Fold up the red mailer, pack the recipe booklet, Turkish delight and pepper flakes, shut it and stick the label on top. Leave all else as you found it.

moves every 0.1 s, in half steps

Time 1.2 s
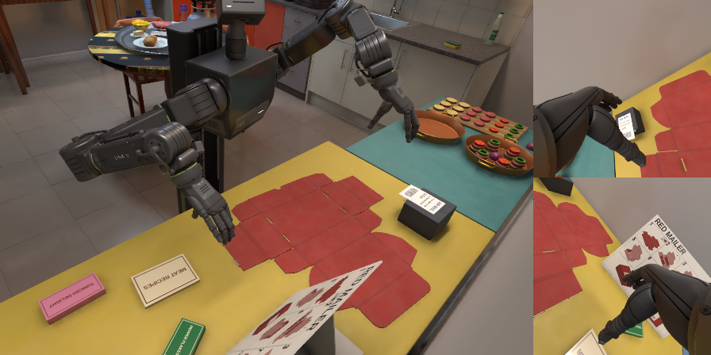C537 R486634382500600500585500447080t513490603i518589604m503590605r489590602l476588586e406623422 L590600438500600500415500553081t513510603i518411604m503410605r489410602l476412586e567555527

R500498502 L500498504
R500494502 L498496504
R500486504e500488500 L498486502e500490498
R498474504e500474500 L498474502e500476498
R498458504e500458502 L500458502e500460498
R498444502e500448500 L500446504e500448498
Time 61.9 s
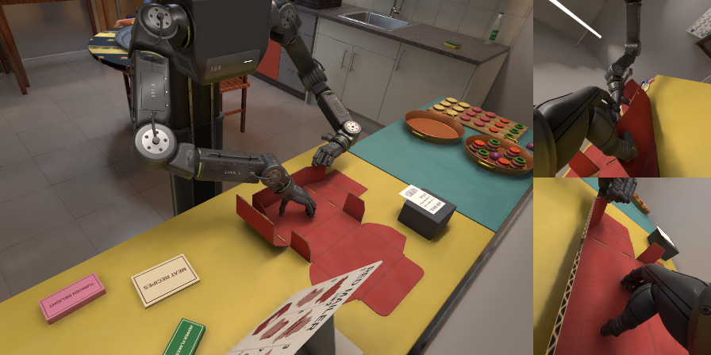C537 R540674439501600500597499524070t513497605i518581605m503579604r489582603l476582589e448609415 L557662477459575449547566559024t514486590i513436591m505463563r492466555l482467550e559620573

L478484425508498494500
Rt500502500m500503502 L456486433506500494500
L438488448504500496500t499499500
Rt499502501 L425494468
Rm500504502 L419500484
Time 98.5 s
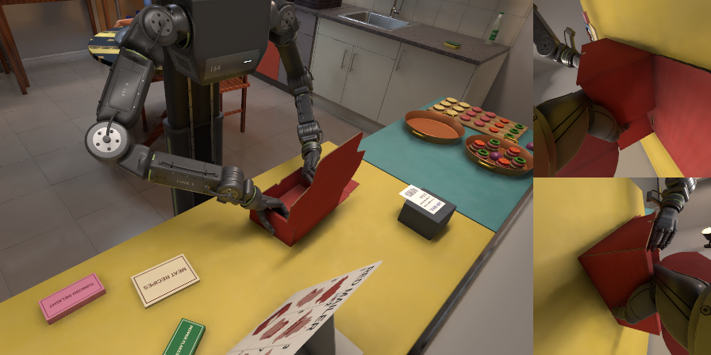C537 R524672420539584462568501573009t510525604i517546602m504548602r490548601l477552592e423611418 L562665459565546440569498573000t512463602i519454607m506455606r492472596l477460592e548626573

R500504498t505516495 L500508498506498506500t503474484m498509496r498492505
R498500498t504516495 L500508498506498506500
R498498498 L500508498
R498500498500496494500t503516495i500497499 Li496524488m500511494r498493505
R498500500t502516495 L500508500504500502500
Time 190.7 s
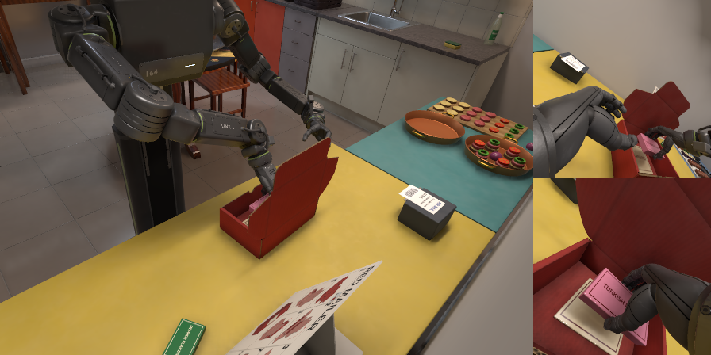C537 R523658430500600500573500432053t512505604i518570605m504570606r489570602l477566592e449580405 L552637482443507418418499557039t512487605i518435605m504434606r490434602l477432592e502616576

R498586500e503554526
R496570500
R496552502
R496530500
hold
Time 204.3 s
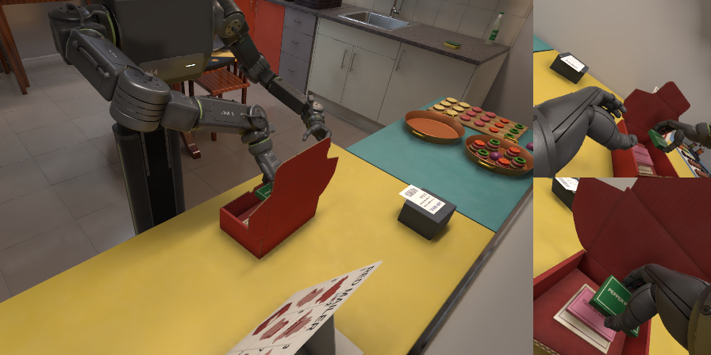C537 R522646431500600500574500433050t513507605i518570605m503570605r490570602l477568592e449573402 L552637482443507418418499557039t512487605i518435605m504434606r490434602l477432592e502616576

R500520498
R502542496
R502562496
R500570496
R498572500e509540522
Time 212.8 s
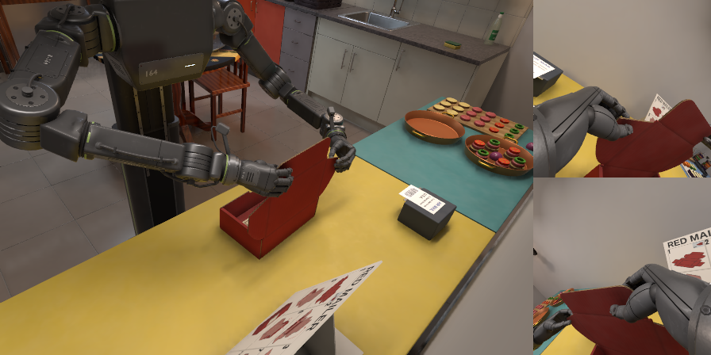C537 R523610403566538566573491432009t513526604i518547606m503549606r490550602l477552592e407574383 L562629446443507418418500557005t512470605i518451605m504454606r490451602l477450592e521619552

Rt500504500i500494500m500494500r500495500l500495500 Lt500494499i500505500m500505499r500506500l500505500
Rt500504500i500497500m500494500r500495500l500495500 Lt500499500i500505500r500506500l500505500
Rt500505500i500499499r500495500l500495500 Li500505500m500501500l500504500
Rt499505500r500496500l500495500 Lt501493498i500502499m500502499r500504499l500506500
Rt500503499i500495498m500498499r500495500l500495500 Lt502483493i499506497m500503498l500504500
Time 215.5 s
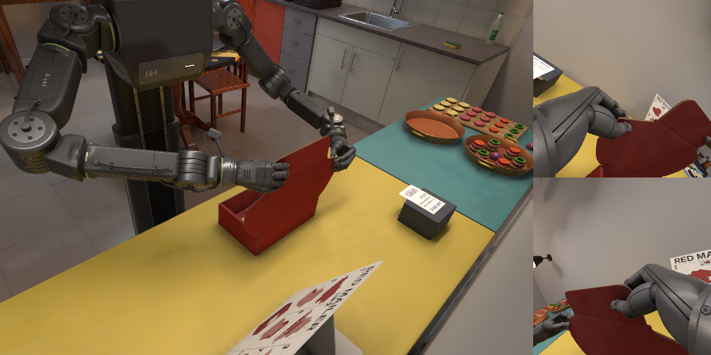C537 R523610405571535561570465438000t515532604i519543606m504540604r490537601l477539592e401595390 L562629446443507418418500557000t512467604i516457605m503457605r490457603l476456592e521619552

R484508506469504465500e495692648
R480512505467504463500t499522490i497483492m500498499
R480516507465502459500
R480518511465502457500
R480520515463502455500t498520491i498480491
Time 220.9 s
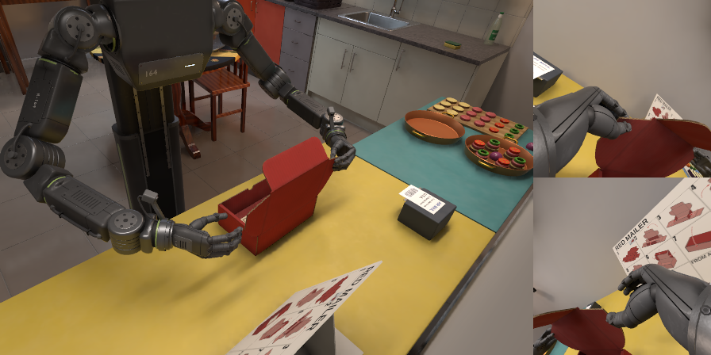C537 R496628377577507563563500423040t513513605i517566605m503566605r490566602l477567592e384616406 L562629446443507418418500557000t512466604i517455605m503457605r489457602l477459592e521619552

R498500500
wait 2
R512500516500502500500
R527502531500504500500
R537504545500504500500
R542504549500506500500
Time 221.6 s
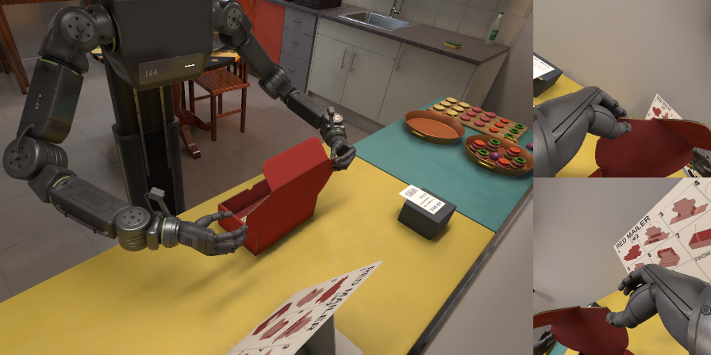C537 R499628380578507562562500422040t513513605i517566605m503566605r490566602l477567592e386617407 L562629446443507418418500557000t512466604i517455605m503457605r489457602l477459592e521619552

R542504551500506500500
R540502549500506500500 Ll501503498
R529502535
hold
hold
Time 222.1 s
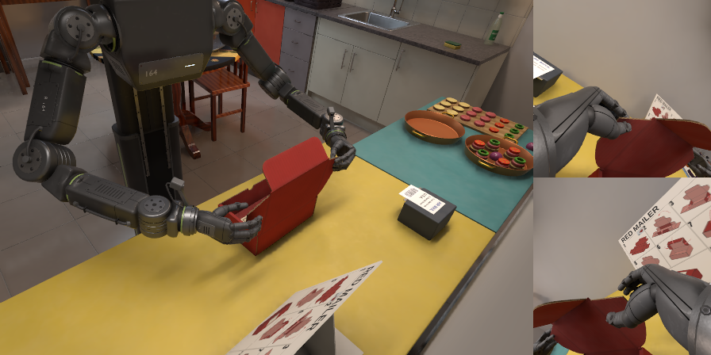C537 R506629388580507560560500420040t513513605i517566605m503566605r490566602l477567592e389619409 L562629446443507418418500557000t512466604i517455605m503457605r489457602l476459592e521619552

hold
R498498502
hold
Rt500503500i500497500m500497500r500497500l500499500 Lt500478490i500507497
Rt500505500i500495500m500495500r500495500l500497500 Lt500480491
Rr500495500
Rt500505500i500495500m500495500r500495500l500497500 Lt500481492i500506498r501501500l502502499
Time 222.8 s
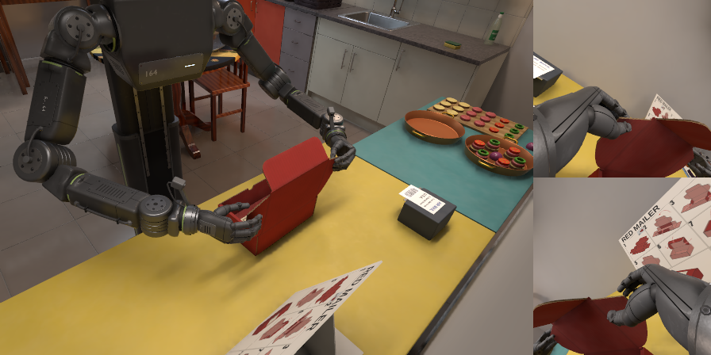C537 R506629388580507560560500420032t513517605i517562605m503562605r490562602l477565592e389619409 L562629446443507418418500557000t512467604i518455605m503457605r489458602l476459591e521620552

Rt500505500i500495500m500495500r500495500l500497500 Lt499482492m501506497
Rt500505500i500495500m500495500r500495500l500497500
Rt500505500i500495500m500495500r500495500l500497500 Lr500502499
Rt500505500i500495500m500495500r500495500l500497500
Rt500505500i500495500m500495500r500495500l500496500 Ll502502499
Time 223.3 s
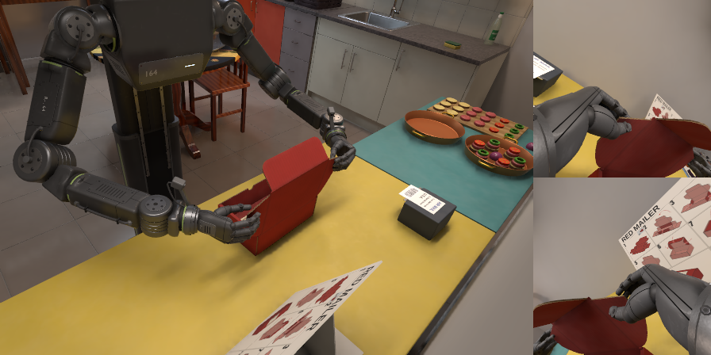C537 R506629388580507560560500420019t513523605i517554605m503555605r490554602l477561592e389619409 L562629446443507418418500557000t512467604i518455605m504457605r489458602l476459591e521619552

Rt500505500i500495500m500495500r500495500l500496500
Rt500505500i500495500m500495500r500495500l500496500
Rt499505500i500495500m500495500r500495500l500495500
Rt499505500i500495500m500495500r500495500l500494500
Rt500505500i500494500m500495500r500495500l500494500
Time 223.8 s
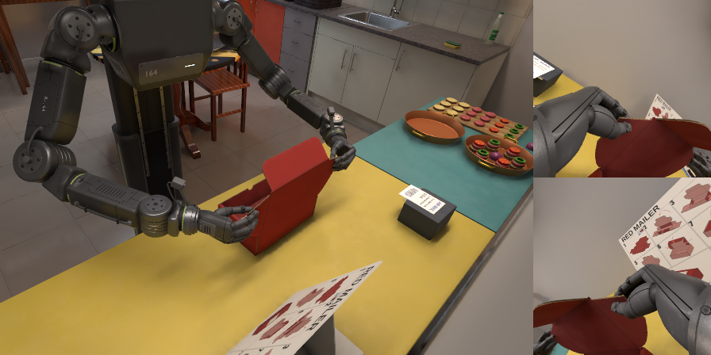C537 R506629388580507560560500420005t513530605i517548606m503548605r490548602l477555592e389619409 L562629446443507418418500557000t512467604i518455605m504457605r489458602l477459591e521619552

Rt500506500i500494500m500495500r500495500l500494500 Lt500483493i499505498
Rt500503499i500498499m500500499r500495500l500492500
Rt501510496i500495497m500499499l500492500
Rt502517492i499492496m500498498r500497499
Rt502520491i499491495m500497498r500497498
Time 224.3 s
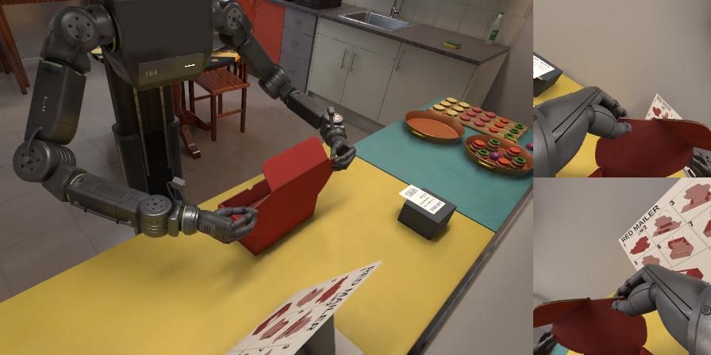C537 R506629388580507560560500420000t513533605i518545606m503545605r489543603l476543592e389619409 L562629446443507418418500557000t512467604i518455605m504457605r489458602l477459591e521619552

Rt502519492i499490495m500496498r501496498l500497499
Rt502518493i500490496l501498499
Rl501498499
Rr501497499
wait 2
R486498514500512500500 L486498508500490500500
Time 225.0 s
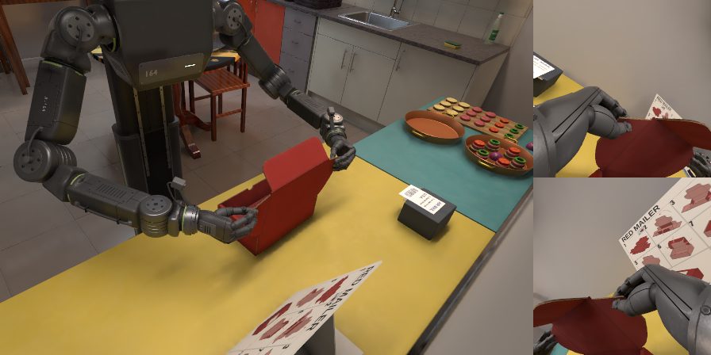C537 R506629388580507560560500420000t513534604i518545605m503544604r490542603l476542592e389619409 L562629446443507418418500557000t512467604i518455605m504457605r489458602l477459591e521619552

R477498529500526500500 L474500515500482500500
R467498543500536500500 L463500521500472500500
R463500549500540498500 L455502525500466500500
R468504553500542498500e459510527 L449504526500462502500
R472506555502542498500e469518535 L445506524500460502500
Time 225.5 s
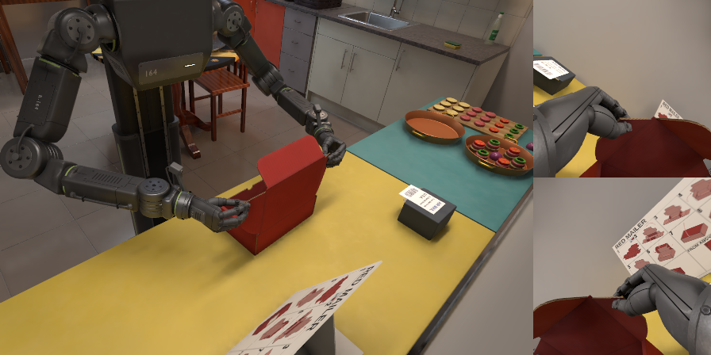C537 R501629394591507541541499409000t513533605i518544605m503544604r490543603l477542592e380619412 L557629449459507409409501542000t512467604i518456605m504457605r489457602l477458592e514620561

R476508557502544500500t501518492r500495498e481528545 L443510522500458502500
R480512559502544500500e492536556 L441512518500456502500
R484514559502546500500e504546570 L440516514498456502500l500502499e435518520
R490518558502546500500 L440518510500454502500e422530504
R496520558502548500500i499493497r501494497l501499500 L440520504500452502500e408542489
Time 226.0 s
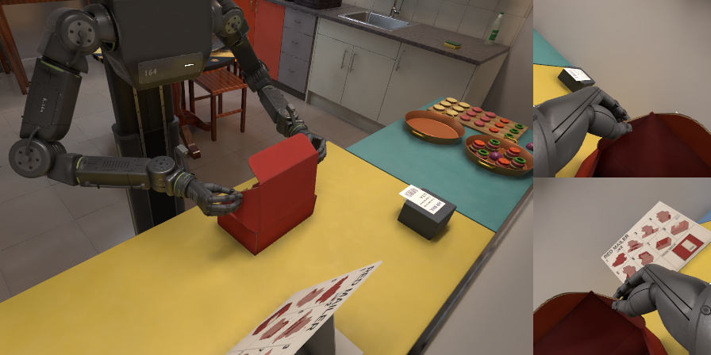C537 R498631404599507512512499401000t513532605i518543605m503544604r489544603l477542592e378626422 L548631453487507401401501513000t512467605i518456605m504455605r489455603l476459591e503622567

R500522558502548500500 L440522498500452502500
R508522558502550500500 L440524492500450502500
R512524556502550502500i498493497r502492496l500499500 L442524488500452504500r501506497
R510528552504540502500 L446528490500460504500
R505532546504530502500 L452534493500472504500
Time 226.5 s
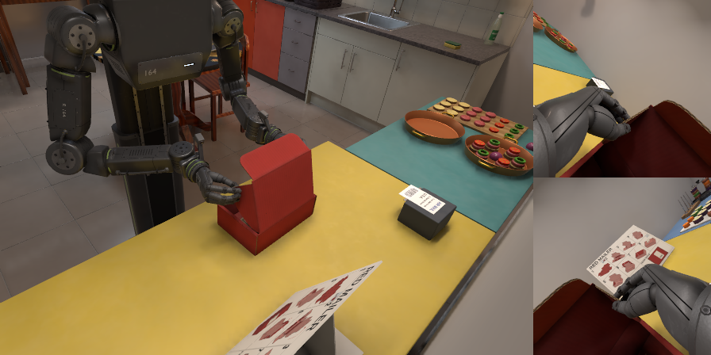C537 R497634413598506479479499402001t512532604i518545605m503547605r489545604l477541592e386635442 L539634454521506402402501479002t510467604i518453606m504451607r488453604l476459591e481631560

R497538536i499490496m501493497l500499499 L460540501t503484494i499507498l500501500
R491544530502506500500 L464544507t504484494m500513494l500499501
R487548524502498500500 L470548509502504502500
R487550518502494500500 L476552511502508504500t505484494i499511496r502507497l501500500
R486552514502492502500 L480554511502510504500
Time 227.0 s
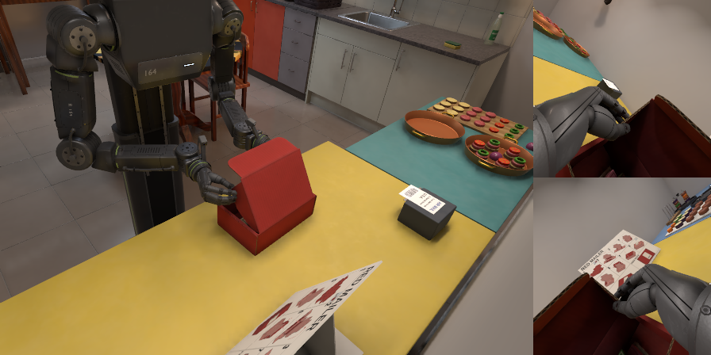C537 R494641419596506471471499404002t511533604i518546606m504548606r489544603l477540591e386637449 L533641457529506404404501471004t510466604i518451606m504450608r488453604l477459592e472631559

R488552512502490502500 L484552510502512504500
R494540508t504518493m500491496r501493497 L488540506t505484494i499510496m500517491r501506497
Li499511496
L496514496
Lm504513494r500503498
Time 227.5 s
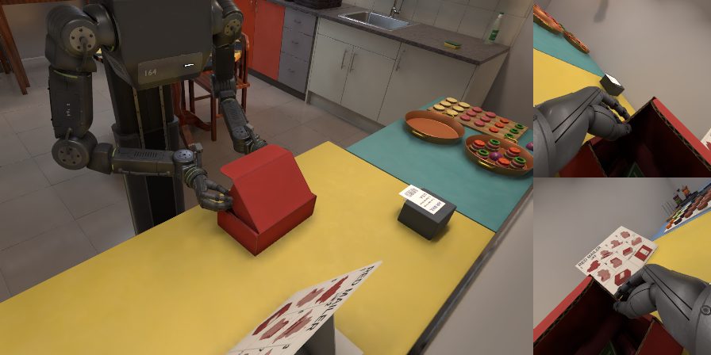C537 R492647420596506473473499404002t510532604i518546606m503547606r489543603l477540591e384636449 L531647459526506404403501474003t511468604i519452606m499451607r489455602l478460591e474630562

Lm505515493l499500500
hold
Rt504515495i499492497m500494497r501495498l499501500
R504504500502494502500t501505499i500497499m500498499r500499499l499500500 Lm497514493r501501500l496499501
R502504500t499500500i500501500m500501500r500501500l500501500
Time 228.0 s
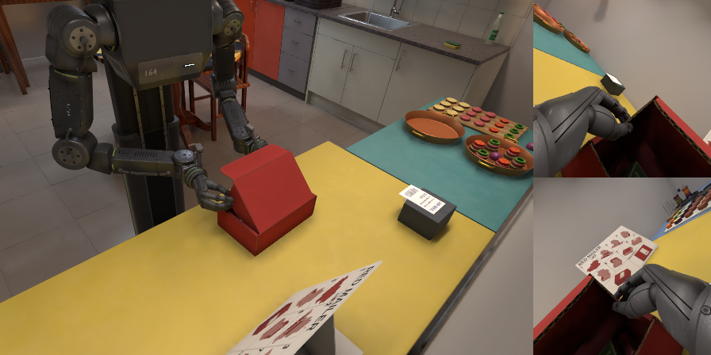C537 R492648420596506474474499403003t511531605i518547606m503547605r489543603l478540591e384636449 L531648459525507404403500475003t514468604i519453606m508451607r489455601l480460591e473630562

R500504500t499499500i500501500m500502500r500502500 Li498509497m497516492l495499501
R500504500502494500500t499499499i500501500m500502500r500503500l499502500
R500502498t500498499i500501499m500503500r500503500l499502500
R496502500t500495499i500505499m500506500r500507500l498509501
R478500505t501489500i500512499m500511500r501512500l497520501
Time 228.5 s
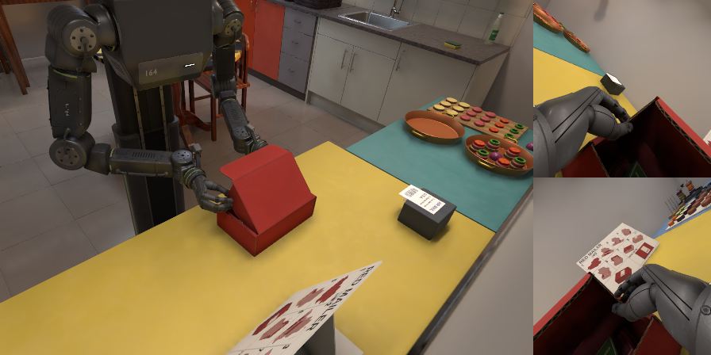C537 R492648420597507477477500403010t511528604i518551606m503551606r489547603l479543591e383636448 L531648459525507403403500475003t515468604i518453606m508452607r490455602l480460591e473630562

R456498507500498500500i499514499m500511500r501515500l499525500 Lt500483494m496516491l494499501
R438496508500496500500i499512499m500507500r500512500e439482484
R428494502500492500500t501497500i500503500r500506499l500507499
R422498488500482502500i500498501l499499500
R417500471498470502500l499497501 Li500507498m502512494
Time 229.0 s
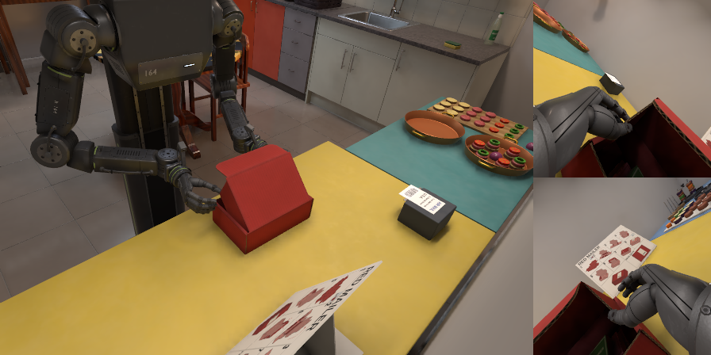C537 R483647422598507480480500402033t512517605i517564605m503561606r489562602l477566591e371632444 L531648458525507403403500475001t513468605i517454605m502454605r490455602l479459592e474630562

R425500456498454504500
R438500452498442504500i500499500
R459500461498452504500l500499500
hold
hold
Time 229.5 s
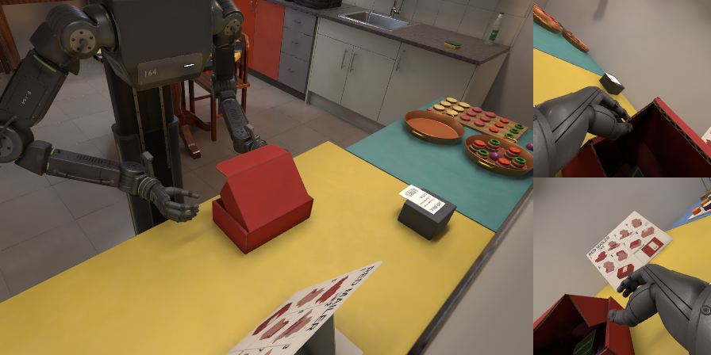C537 R470648415599510510511499401031t512518604i517561606m503561606r489562602l477563592e357618427 L531648458525507403403500475001t514467605i518454606m503454605r490455602l479459592e474630562

hold
hold
Lt500484494i499507497l494500500
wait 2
R502500502
R504500502
hold
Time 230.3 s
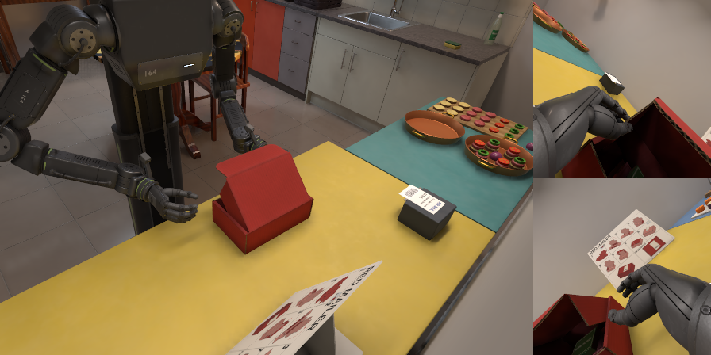C537 R469648415599510512512498401031t512518604i517561606m503561606r489562602l477563592e356617426 L531648458525507403403500475001t514468605i518454606m503454605r490455602l479459592e474630562

Lt499484494m501513493l493500500
hold
hold
R494498484500476502500t500495500i500505500m500505500r500505500l500505500
R489496470498452504500t500489500i500511500m500511500r500510500l500511500
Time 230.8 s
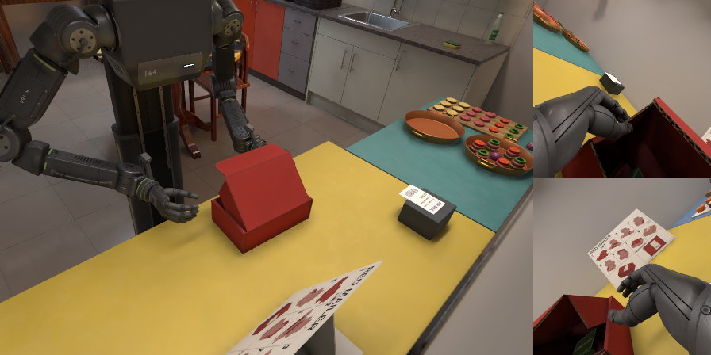C537 R470648415599510512512499401031t512518604i517561606m503561606r489562602l477563592e356617425 L531648458525507403403500475001t514468605i518455605m507454605r490455602l479458592e474630562

R487496456498434506500t500484500i500516500m500516500r500515500l501513499
R491496452498426508500t500484500i500515500m500515500r500514500l500512498
R498496450496424508500r500510500
R507494452496424510500l499505498 Lt498483494i500506498r500499500l493501500
R525486453496424510500
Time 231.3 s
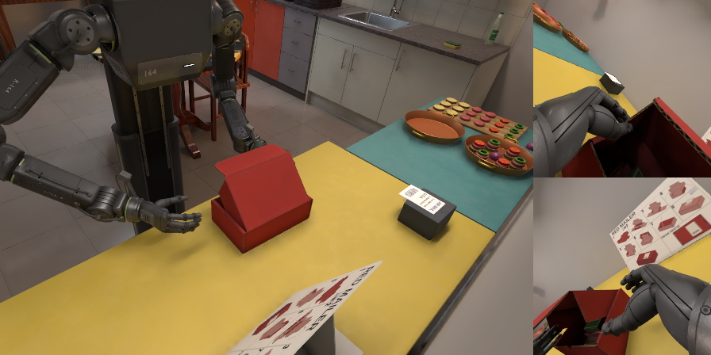C537 R469647407581513557558497419069t512498604i517580606m503580606r489580602l477580590e360601405 L531648458525507403403500475001t514468605i518455605m507454605r490455602l479458592e474630562

R541476459496426512500
R561450474491446518500l500502499 Li499505498r500501499l494501500
R578422494483470527500
R587404519473492533500
R591396543465504535500
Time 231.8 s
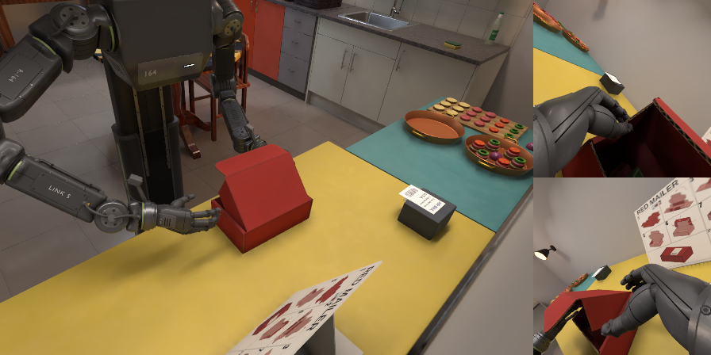C537 R480637404556526579581502442070t512498604i517580606m503580606r489581602l477580590e374588390 L531648458525507403403500475001t514468605i518455606m507454605r490455601l479458592e473630562

R588400565459510539500
R587408583455512541500
R581424600451512546500
R577444612449512548500
R572474618451510548500
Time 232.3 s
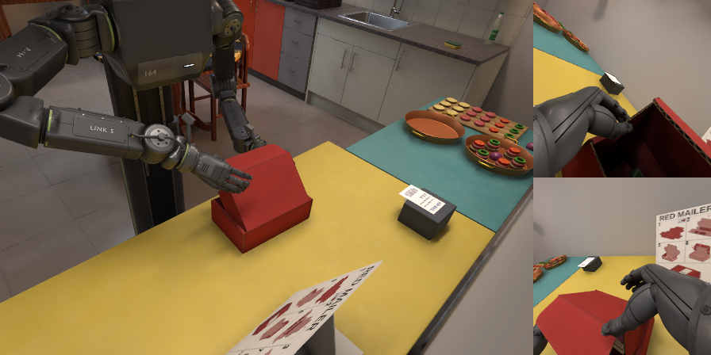C537 R497622419548561563576507435070t512498604i517580606m503580606r489581602l477580590e393568382 L531648458525507403403500475001t514468605i518455606m507454605r490456601l479458592e474630562

R568502620455510543500
R561540608467506531500
R555566592479504519500e643534540
R538560563e591542531 Lt499483493i500506497l495502500
Re549530521
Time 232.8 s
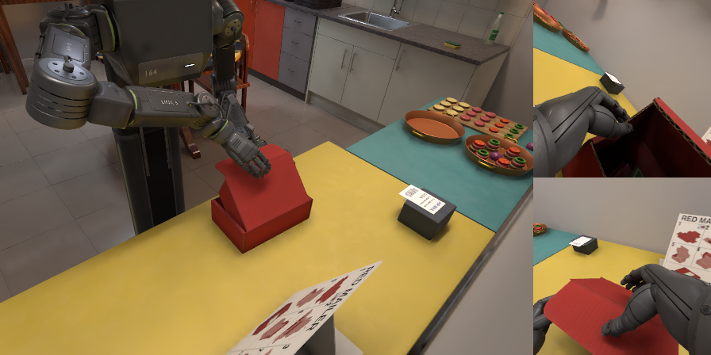C537 R509629438535582546571508430070t512498604i517580606m503580606r489581602l477580590e425566387 L531648458524507403403500475001t514468605i518455605m507455605r490456601l479458592e473630562

R506514514
hold
Li499504499
hold
hold
hold
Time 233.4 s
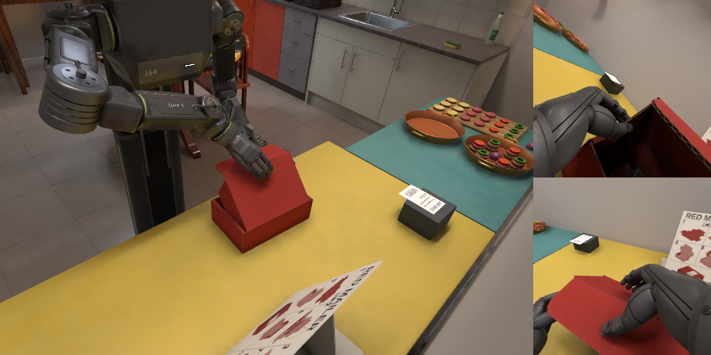C537 R510631440535582545571508430070t512498604i517580606m503580606r489581602l477580590e427567388 L531648458524507403403500476000t514468605i518455605m507455605r490456601l479459592e474630562

Li500506498m497512494
R498500500
Lm499510495
Lt500483494i499504498m503507497
hold
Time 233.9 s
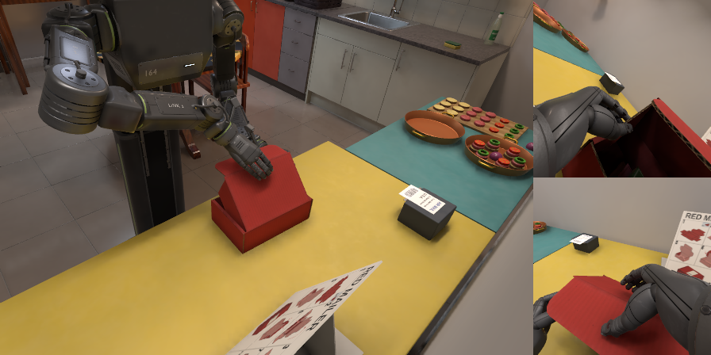C537 R510631440535582545571508430070t513498604i517580606m503580606r489581602l477580590e426568387 L531648458524507403403500476000t513468605i518455605m503455605r490456601l479459592e474630562

Lm501509496l494501500
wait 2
R496504504500506498500 L498500500500506500500t500491497i500503499m500505498l498501500
R492508508500510498500 L498500500500512500500t500500499i501500500m500501500l500501500
R488512510498514498500 L498498500500516500500t500501500i500499500m500499500r500499500l500499500
R488514512498516498500 L498496500498518500500t500502500i500498500m500498500r500498500l501499499
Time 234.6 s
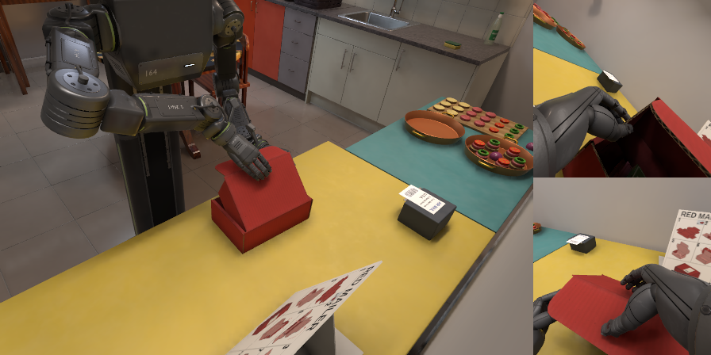C537 R509632441538582543567507426070t513498604i517580606m503580606r489581602l477580590e427570388 L531648458519507402402500481004t513470605i518453605m503454606r490455601l479458592e476629564

R488514510498516498500 L496494500498518500500t500502500i499498500m500497500r500497500l500496500
R488512510498516498500e512518508 L494494502500516500500t500502500i500497500m500497500r500496500
R490510508e510512506 L487494518500512500500t500507500i500492500m500491499r500491501l498487500
R492506506 L479494539t499506500i500491500m501491499l498488500
L482496559i500494500m500494500l499491500
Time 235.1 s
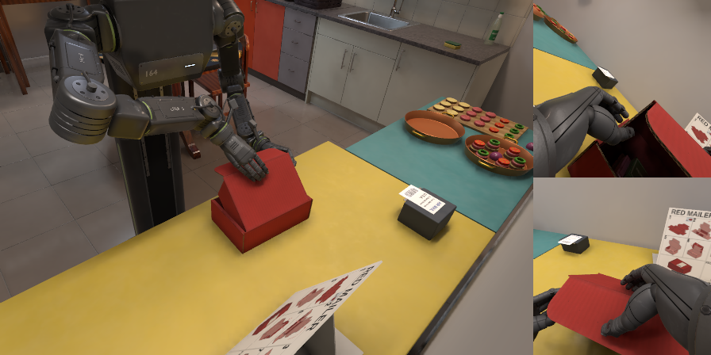C537 R508634442542582539561506421070t513498604i517580606m503580606r490583602l477580590e428573389 L529647461511507401401500489019t513476605i518445605m504444605r490446602l478446592e480626569

Rr499498501 L494496568500502500500i500498500m500499500l499494500
Rl499502499 L526494573506512498500i500501500r500499500l499497500
Rr499497501 L556492570514526496500
L576486552524544495500
Rl499503499 L583480527530556493500
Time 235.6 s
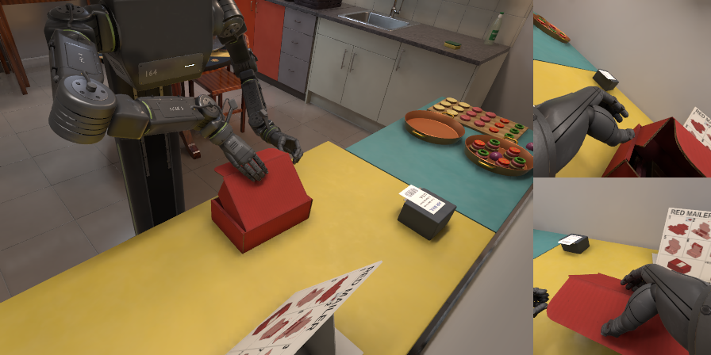C537 R507634442542582539561506421070t513498604i517580606m503580606r490583602l477580590e428573389 L536646474496515401400502505020t512477605i518445605m503444605r490445602l477442592e491614582

Rr498496501 L580474498534562493500
Rl499502499 L577472478536564491500
Rt500501501l500499500 L569476464534558491500
Rr499496500l500499500 L563480458530548493500
Rr499496500 L559484458526542493500
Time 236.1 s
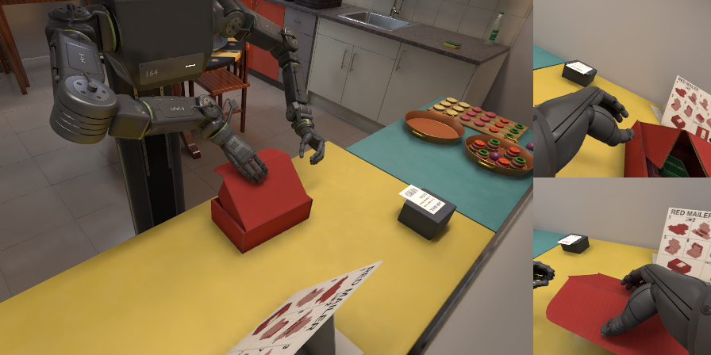C537 R508634442542582539561506421070t513497605i517580606m503580606r489581602l477581589e428573389 L548643468459535416410502544020t512477605i518445605m503444605r490445602l477442592e527592578

Rt500502501r500499500 L559488454520538483500
Rt500508501i500497501m500498500r500499500 L556490448509540466500
L548494442498544450500
Rt500506500i500498500r500499500 L536496439494550440500
L524498439492552438500
